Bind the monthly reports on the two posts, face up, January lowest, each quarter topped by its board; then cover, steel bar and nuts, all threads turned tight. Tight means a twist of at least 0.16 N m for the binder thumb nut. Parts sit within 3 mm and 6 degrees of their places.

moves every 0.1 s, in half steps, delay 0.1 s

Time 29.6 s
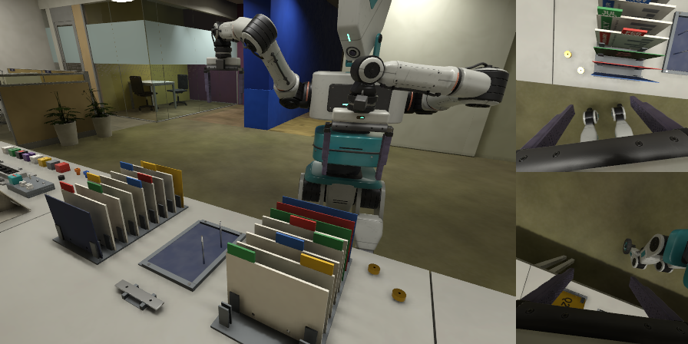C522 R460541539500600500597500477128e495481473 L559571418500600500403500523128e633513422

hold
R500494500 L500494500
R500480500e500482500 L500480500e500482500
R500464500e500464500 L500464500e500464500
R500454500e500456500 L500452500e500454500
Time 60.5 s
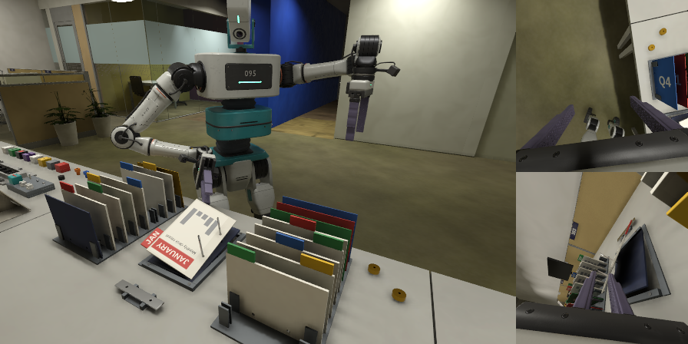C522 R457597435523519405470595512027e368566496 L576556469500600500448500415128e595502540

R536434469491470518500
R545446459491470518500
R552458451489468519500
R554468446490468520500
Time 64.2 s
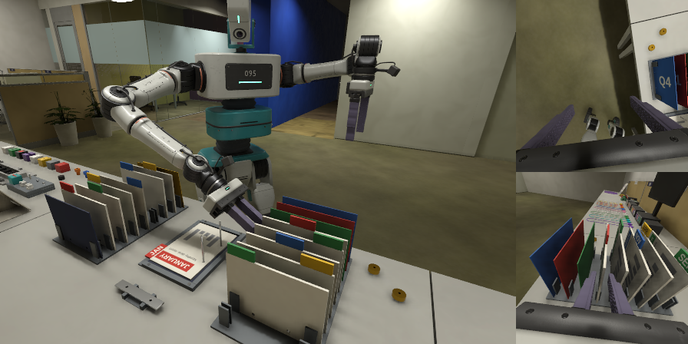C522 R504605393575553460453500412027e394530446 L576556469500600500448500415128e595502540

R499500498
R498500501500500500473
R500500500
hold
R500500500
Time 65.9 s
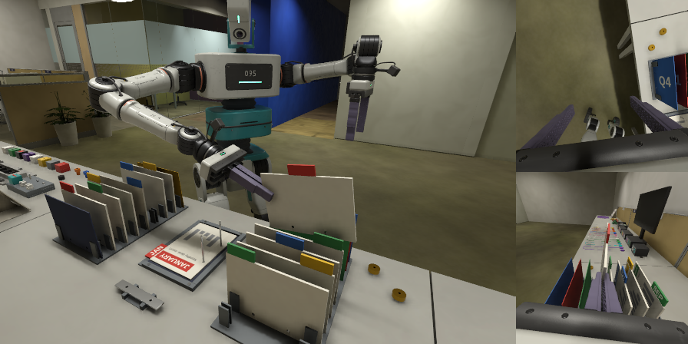C522 R505573391582535454448510415004e385524449 L576556469500600500448500415128e595502540

R479448499509516467500
R476456505510518469500
R473460508511520468500
R471468518512520470500
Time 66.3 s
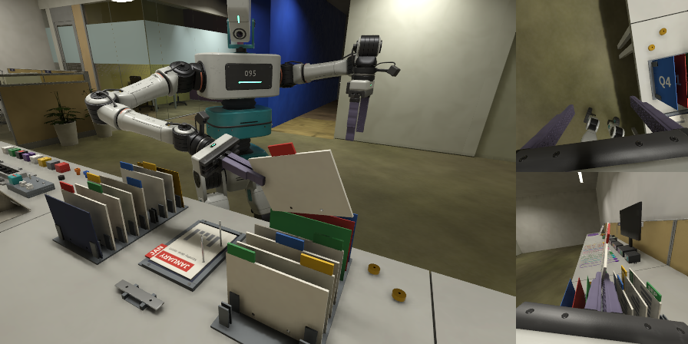C522 R500563392581520445441530425004e378534457 L576556469500600500448500415128e595502540

R467478524512520470500
R465488534512520470500
R464496541513520472500
R459504548513520472500
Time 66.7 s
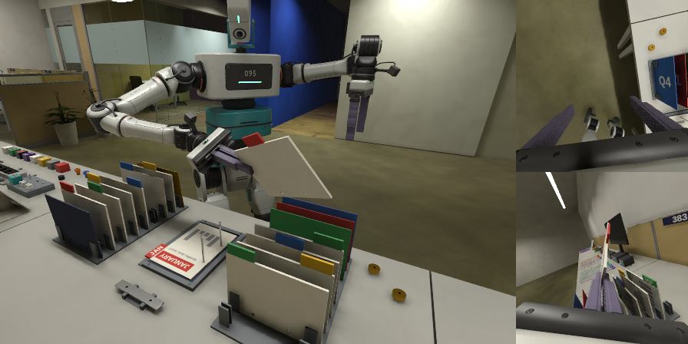C522 R492559398575509434439550438004e372543465 L576556469500600500448500415128e595502540

R455510555513520472500
R451514561513522472500
R449518566513522472500
R447524570513522472500e480522551
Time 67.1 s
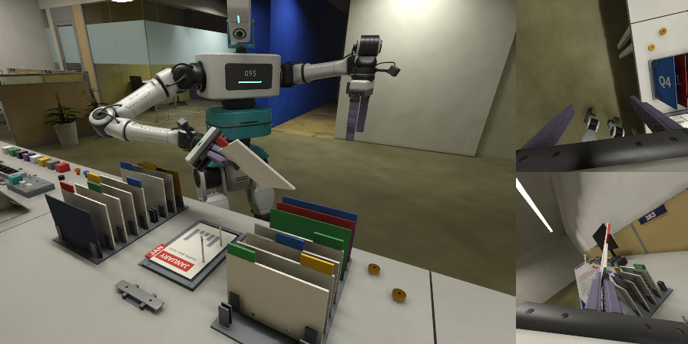C522 R482561410564502423443568454004e366549476 L576556469500600500448500415128e595502540

R442528570514522473500
R442532570514522473500
R441536568512524474500
R443544562512526474500
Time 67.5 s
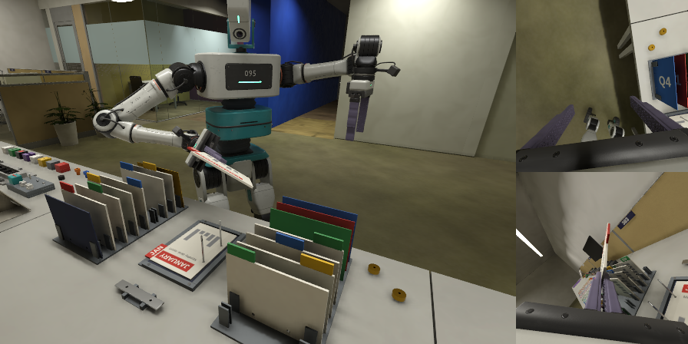C522 R469567426550498413452583471004e362554488 L576556469500600500448500415128e595502540

R446550554510526475500
R452556538509526476500
R460560523508526474500
R473564508508524474500e535550541
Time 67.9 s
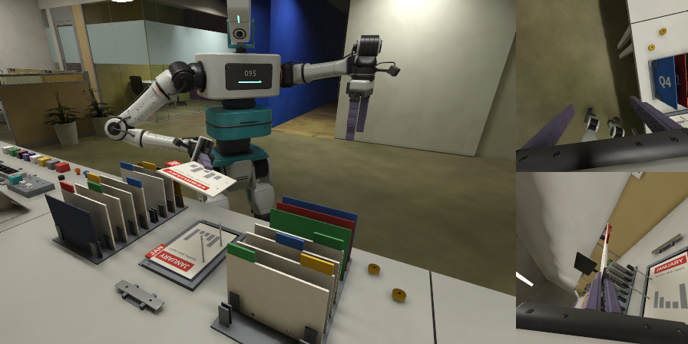C522 R457578436531497405465593486004e363562503 L576556469500600500448500415128e595502540

R488564497508524474500e549554532
R501562484508522474500
R512562474509520473500
R516558473510514475500
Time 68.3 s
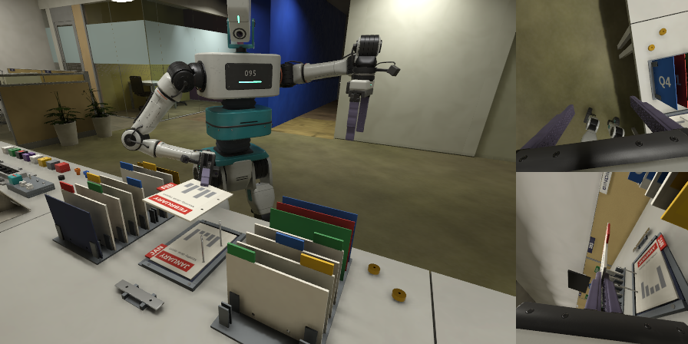C522 R455590435515498401481598495004e373574511 L576556469500600500448500415128e595502540

R516550477508508480500
R509530487506504490500
hold
hold
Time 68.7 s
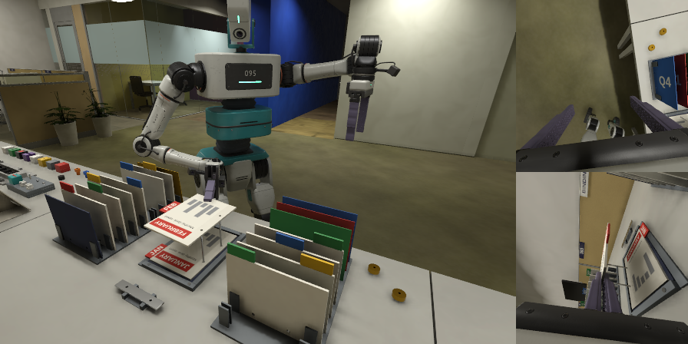C522 R458600430506503400495600503004e382580513 L576556469500600500448500415128e595502540

hold
hold
R502506499496502500500
R502514499
R502514499
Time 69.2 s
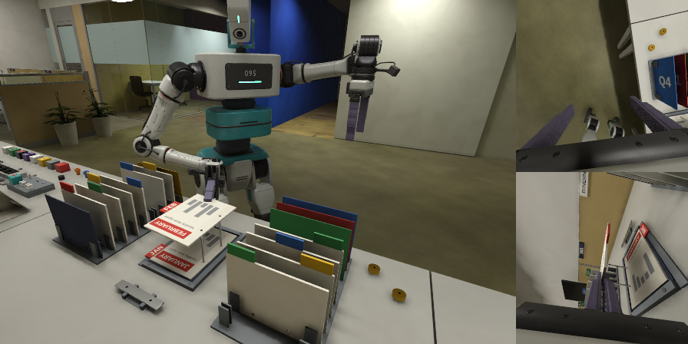C522 R458601430506502400495600502004e383581513 L576556469500600500448500415128e595502540

R500512500
R501510502
R501510502
R500510500
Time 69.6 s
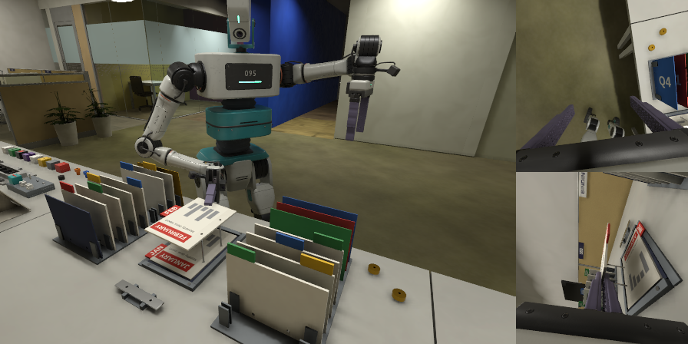C522 R458603430506502400495600502004e384582513 L576556469500600500448500415128e595502540

R500512500
hold
hold
hold
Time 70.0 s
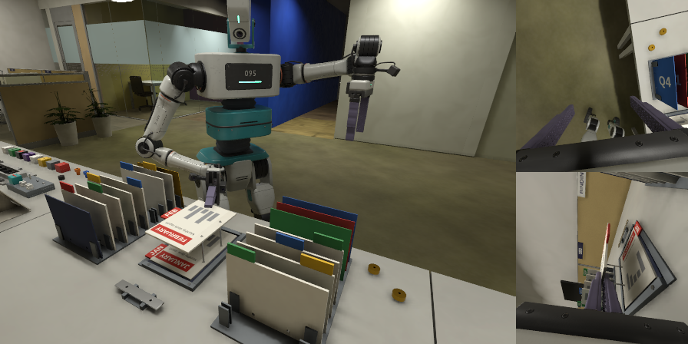C522 R458605430506502400495600502004e384582513 L576556469500600500448500415128e595502540

hold
R502514499505500502500
R502528499511500504500
R502536499512502506500
R502536499512502506500
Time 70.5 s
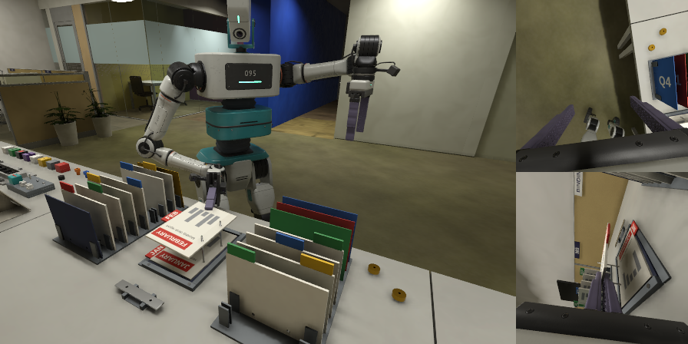C522 R458608430505506400494600506004e385582514 L576556469500600500448500415128e595502540

R501534497512500506500
R501532497513500505515
R501518497
R500510500
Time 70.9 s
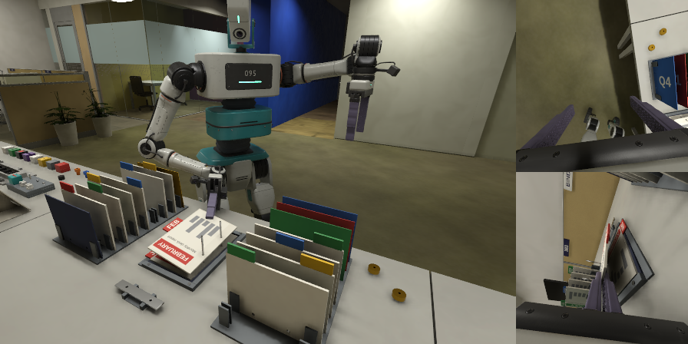C522 R458615429504515401490598515004e386583514 L576556469500600500448500415128e595502540

hold
hold
hold
Re500500491
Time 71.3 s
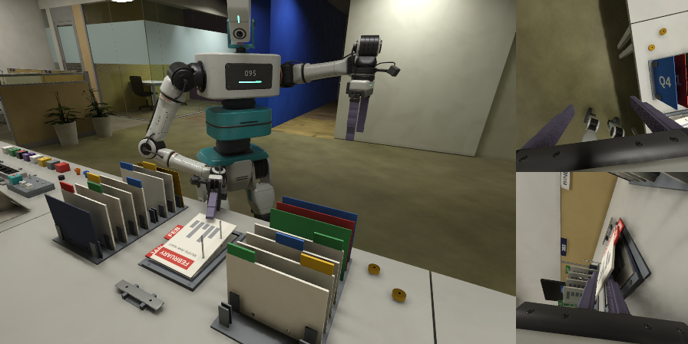C522 R458617429504517401490598516019e386583514 L576556469500600500448500415128e595502540

R502500499e496498473
Re495494456
Re494490450
Re496488449
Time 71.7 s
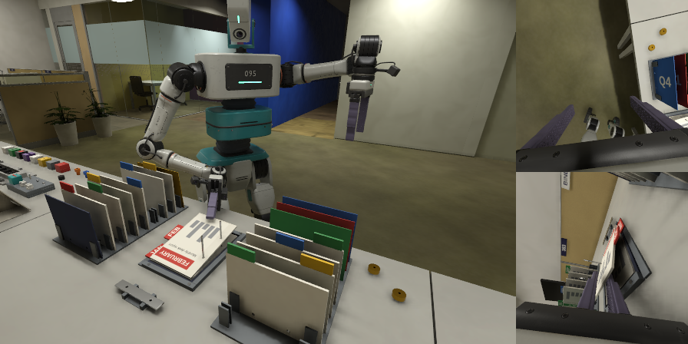C522 R459617429504516401490598516019e386582509 L576556469500600500448500415128e595502540

R498498510e494490465
R495496527e492494493
R493492541
R493492545e491498513
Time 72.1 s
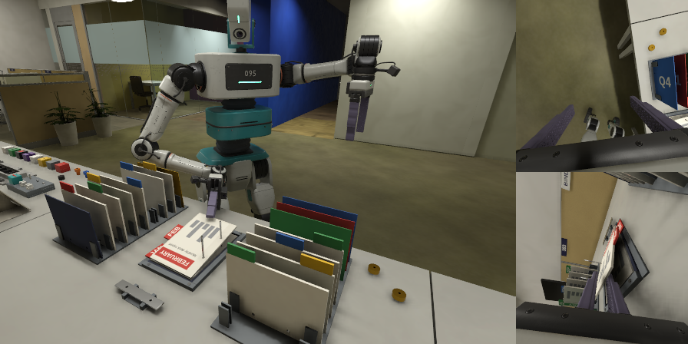C522 R458616432504517401490598516019e385580502 L576556469500600500448500415128e595502540

R490472531500494504508e474482492
R485436505501482511500e442452468
R483410484503474516500
R492402473506472522500
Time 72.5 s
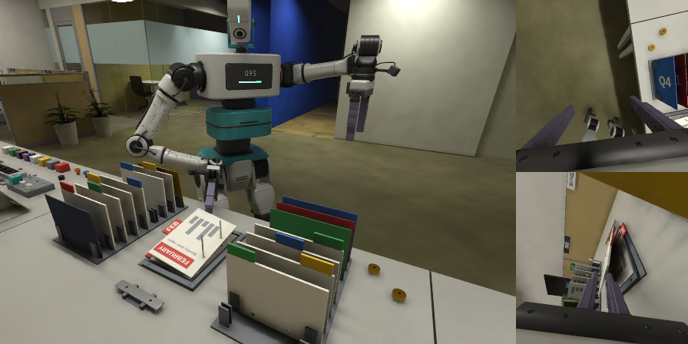C522 R456609438509517402485598516019e377575500 L576556469500600500448500415128e595502540

R504406456502472523500
R513420434500472524500
R503434419499474527500
R487444411497478530500
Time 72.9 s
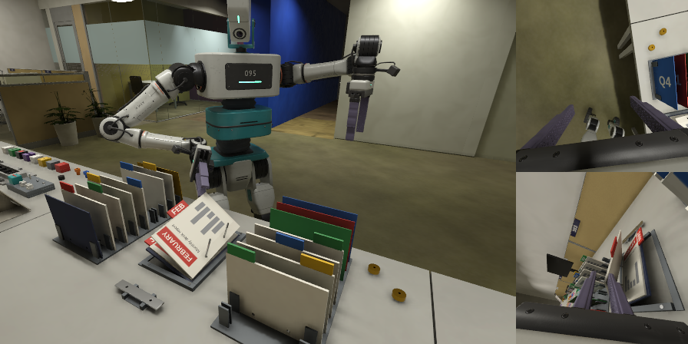C522 R455590429526524407465593514027e365557487 L576556469500600500448500415128e595502540

R463454413493484532500
R443462421494488534500
R427468435492490535500
R418474448490494536500
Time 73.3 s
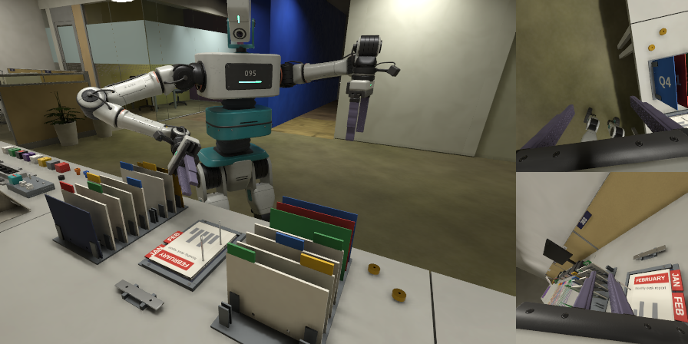C522 R448579410532529410442582505027e358530477 L576556469500600500448500415128e595502540

R408480464489496536500
R398484482489494536500
R394488501489488534500e518374514
R395490517490484531500
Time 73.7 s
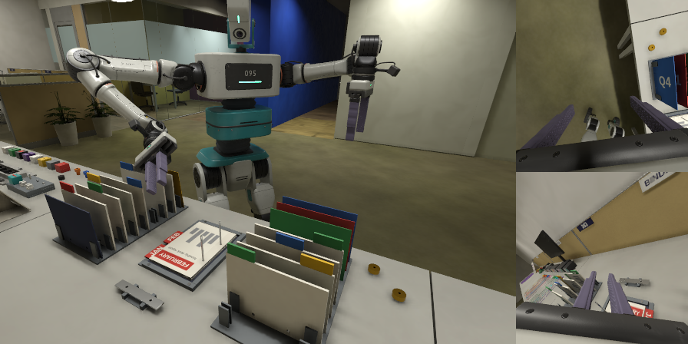C522 R429575402529530409423563496027e357501476 L576556469500600500448500415128e595502540

R398490524491480528500
R401492529493476528500
R403494533492474526500
R404496535494472525500
